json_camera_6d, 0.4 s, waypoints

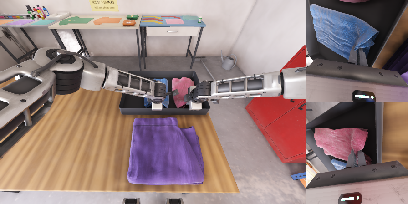R 198 2 639, 1 21 98, -1 98 -21, 7. L 19 4 637, 0 21 98, 0 98 -21, 5. Base. Head 0 48. Camera 521, 0 -67 -74
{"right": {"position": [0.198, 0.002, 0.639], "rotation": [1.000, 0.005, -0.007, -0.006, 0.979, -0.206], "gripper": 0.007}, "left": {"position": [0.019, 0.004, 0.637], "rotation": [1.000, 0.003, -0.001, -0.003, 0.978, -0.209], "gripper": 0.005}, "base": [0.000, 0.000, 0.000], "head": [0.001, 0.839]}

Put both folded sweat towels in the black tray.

{"right": {"position": [0.198, 0.000, 0.640], "rotation": [1.000, 0.004, -0.006, -0.005, 0.980, -0.199], "gripper": 0.025}, "left": {"position": [0.019, 0.003, 0.638], "rotation": [1.000, 0.005, -0.002, -0.005, 0.977, -0.213], "gripper": 0.026}, "base": [0.000, 0.000, 0.000], "head": [0.001, 0.839]}
